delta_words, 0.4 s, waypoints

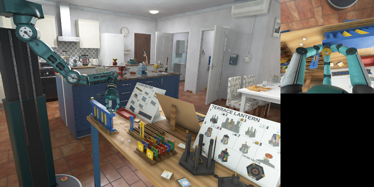R -191 415 1112, 0 100 0, 5 0 100, 24, tips 0 -22 153, 17 10 152, -16 9 152. Base. Camera 589, 0 25 97, 100 -2 0

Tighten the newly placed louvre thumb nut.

R left 1 near 1 ccw 46 open 3t500500500i500501500m498501500 B500500500
